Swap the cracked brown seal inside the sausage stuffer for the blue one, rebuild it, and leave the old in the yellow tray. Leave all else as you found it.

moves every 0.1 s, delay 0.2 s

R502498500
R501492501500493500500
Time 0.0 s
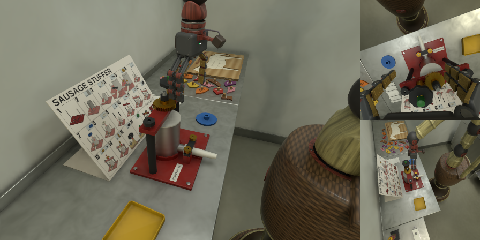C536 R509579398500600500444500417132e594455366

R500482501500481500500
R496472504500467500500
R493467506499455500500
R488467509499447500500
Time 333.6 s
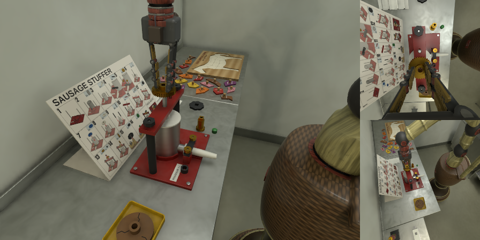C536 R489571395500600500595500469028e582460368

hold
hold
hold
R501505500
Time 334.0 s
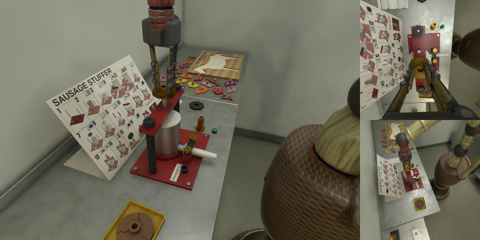C536 R489572395500600500595500469028e582460368

R501514500
R502522500
R501521500
R502516500
R502510500
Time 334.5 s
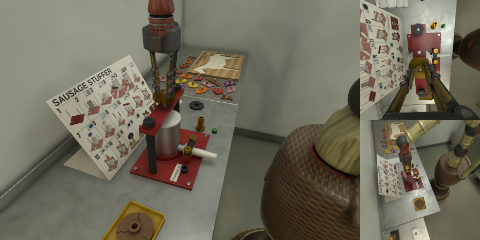C536 R489578395500600500595500469028e579461369

hold
R502499500
hold
hold
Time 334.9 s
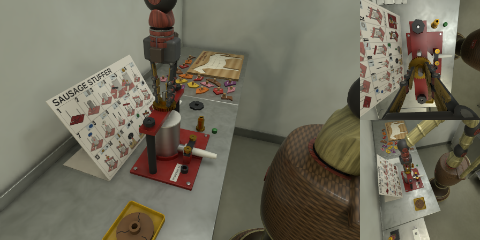C536 R489583395500600500595500469028e577463369

R501499500500500500516
hold
hold
hold
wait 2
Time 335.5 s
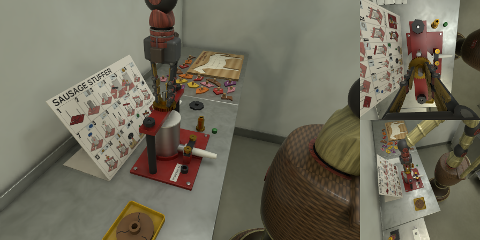C536 R489583395500600500595500469031e577463369

hold
hold
R502493501
R502481501
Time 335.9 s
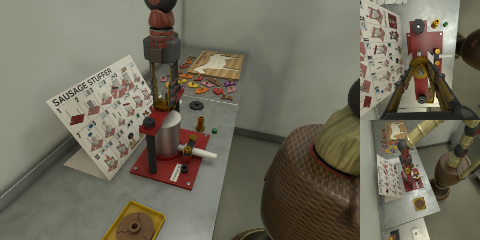C536 R489583395500600500595500469043e577463369

R503467498
R507457493
R511462486
R516478478
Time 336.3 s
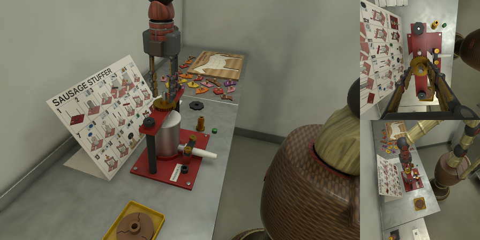C536 R489575395500600500595500469044e582460368

R520503471
R523522467
R523536467
R521542470
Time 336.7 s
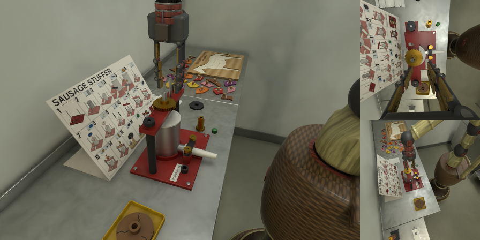C536 R496570385499600500595501469044e590457363

R518547476
R515550481
R512553486
R509554490
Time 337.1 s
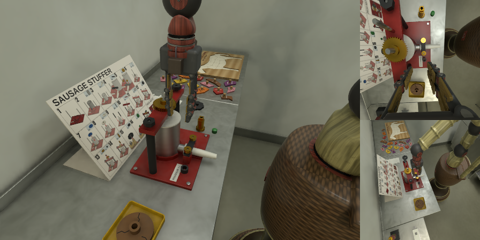C536 R503588373500600500595500469044e587460361

R507554493500499500500
R505553495
R504546497
R503536499
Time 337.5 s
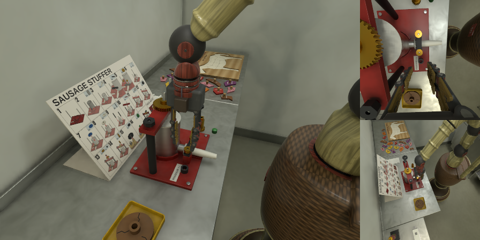C536 R506608370501600500595500469044e579465361

R502521501
R502509501
hold
R501498500
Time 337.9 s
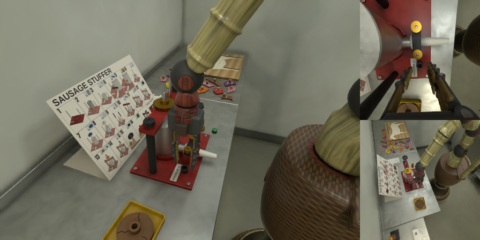C536 R506625369501600500595499469044e569472362

hold
hold
hold
hold
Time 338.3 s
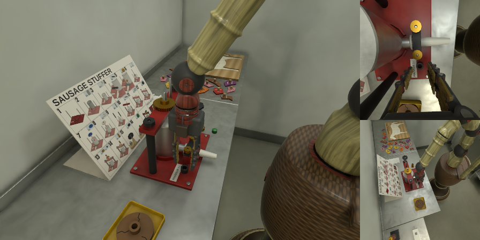C536 R506625369500600500595500469044e569472362

R501498501
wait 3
R501508500
R501517500
R502522500
R501518500499500501500
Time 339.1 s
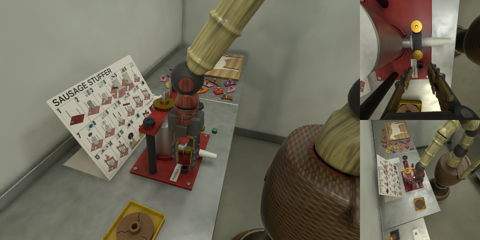C536 R506627369500600500595500469044e566474362

R502510500
R502502500
hold
hold
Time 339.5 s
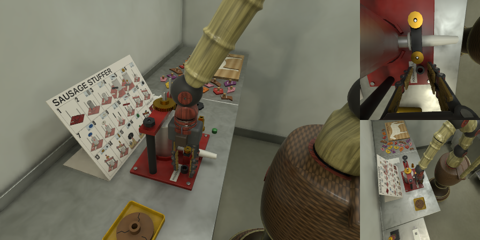C536 R506634369500600499595500469044e563477363

hold
R501499501500500500470
hold
hold
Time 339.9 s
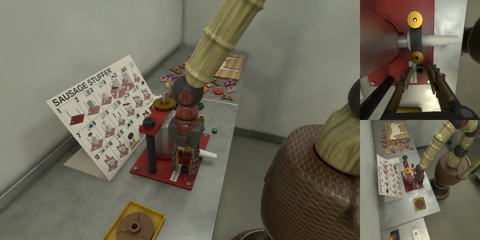C536 R506634369500600499595500469044e563477363

R501498500
hold
hold
hold
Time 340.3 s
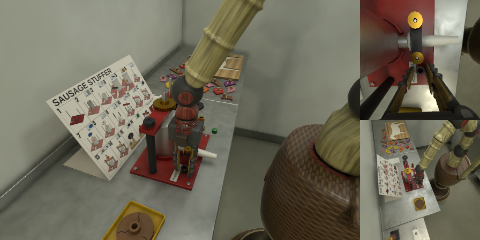C536 R506634369500600499595500469030e563477363

hold
hold
hold
R502492500
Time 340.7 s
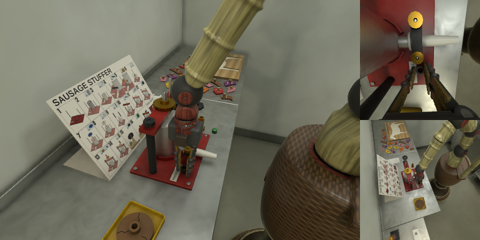C536 R506634369500600499595500469023e563477363

R501480500
R501465501
R500452501
R500445502
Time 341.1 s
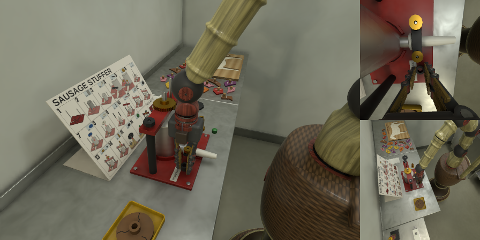C536 R506629369500600500595500469023e565475363

R499442503
R498442505
R495442508
R492444513
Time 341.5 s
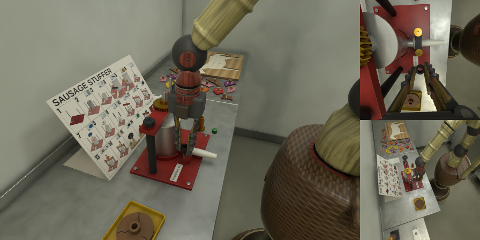C536 R506607370499600500595501469023e579465362

R488447519
R485451525
R482453530
R480457533
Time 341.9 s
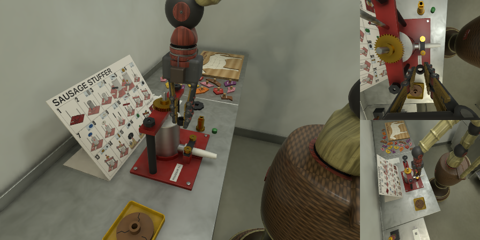C536 R501583377500600499595500469023e589458362

R480460534501500500500
R481469531
R484482527
R489499519
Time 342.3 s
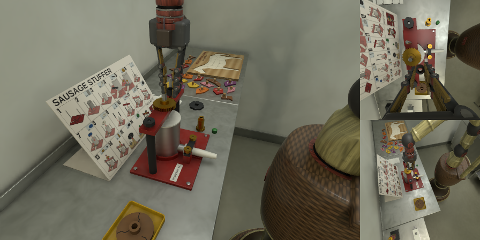C536 R494569388500600499595500469023e588458365

R495513511
R500516504
hold
R502500500
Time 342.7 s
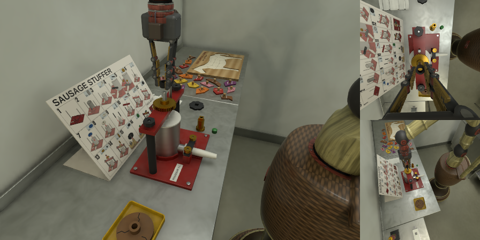C536 R489571395500600500595500469023e582460368

hold
hold
hold
R501498500
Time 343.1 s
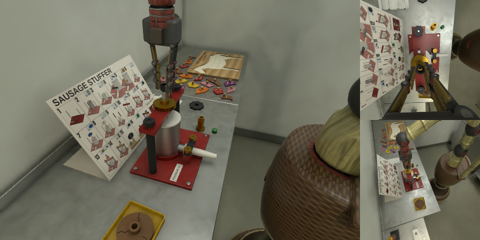C536 R489572395500600500595500469023e582460368

hold
hold
hold
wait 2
R502498500
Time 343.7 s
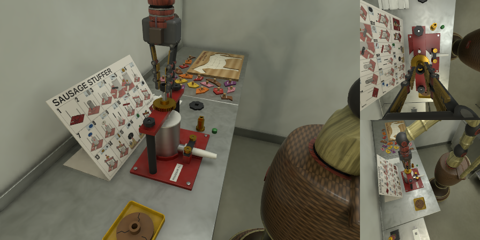C536 R489571395500600500595500469023e582460368

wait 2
R502499501
R502500501
R502502501
R502503500
R502504500
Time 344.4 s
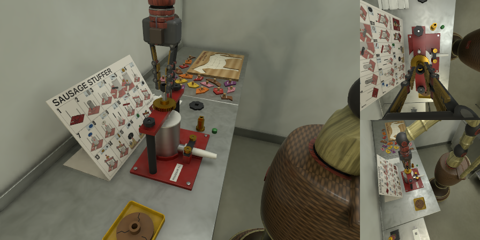C536 R489572395500600500595500469023e582460368

R502504500
R502504500
R502504500
R502504500
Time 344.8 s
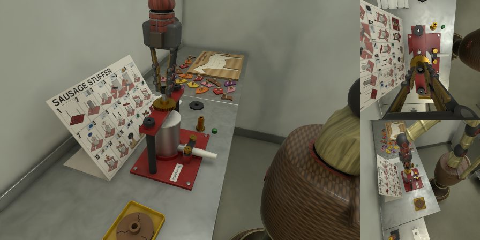C536 R489574395500600500595500469023e581460368

R501504500
R501504500
R502504500
R502504501
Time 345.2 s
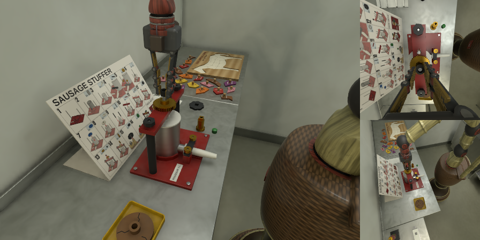C536 R489576395500600500595500469023e580461368

R502504501
R502504500
R502504500
R501503500
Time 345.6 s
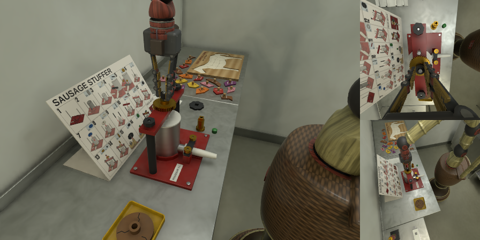C536 R489579395500600500595500469023e580461369

hold
hold
hold
R502499500500500500522
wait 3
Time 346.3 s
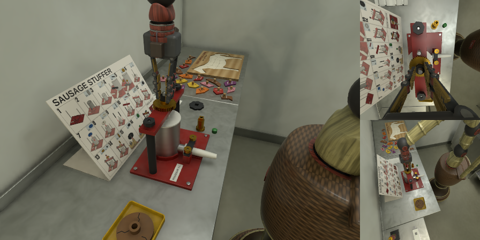C536 R489580395500600500595500469023e579462369

hold
hold
hold
hold
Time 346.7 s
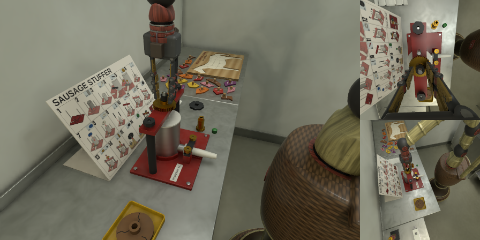C536 R489580395500600500595500469045e579462369

R502491501
R502480501
R504467503
R509458507
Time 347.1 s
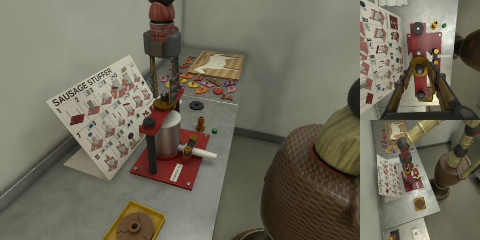C536 R489579395500600500595500469045e579462369

R517461516
R526474526
R533492533
R538504537
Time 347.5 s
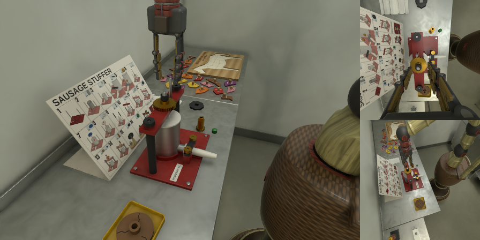C536 R494564399499600500595501469045e586458368

R538513538
R538520536
R535528533
R531535529
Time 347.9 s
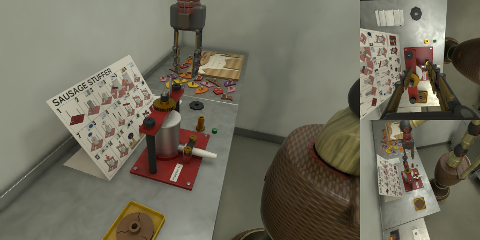C536 R510568416499600499595500469045e595456370

R526542525
R521547520
R517551515
R514553511
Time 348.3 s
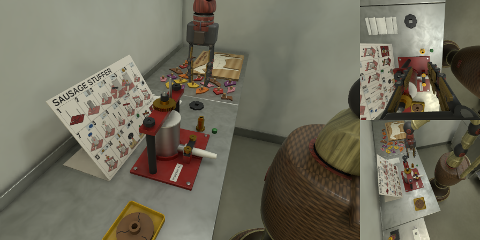C536 R519582426500600499595500469045e594458374

R510554507501501500500
R507553504
R504546502
R502536501
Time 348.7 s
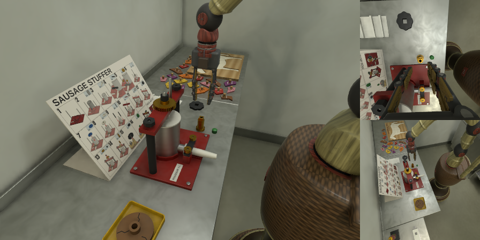C536 R524604430500600499595500468045e587464382

R501522500
R501509499
hold
hold
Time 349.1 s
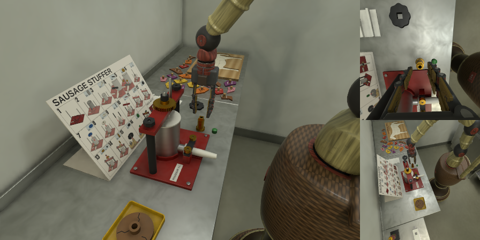C536 R524617431500600500595500468045e580470388

hold
R501499500
hold
R501499500
hold
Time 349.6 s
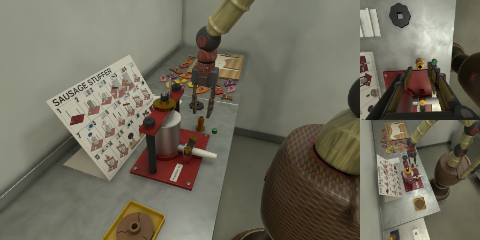C536 R524617430500600500595500468045e580470388

R501499500
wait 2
R501498499
R501500499
R502514499499499500500
R502528500
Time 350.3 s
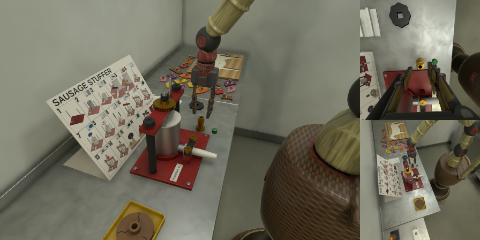C536 R524617430500600500595500468045e580470388

R502532500
R501525500
R501513499
hold
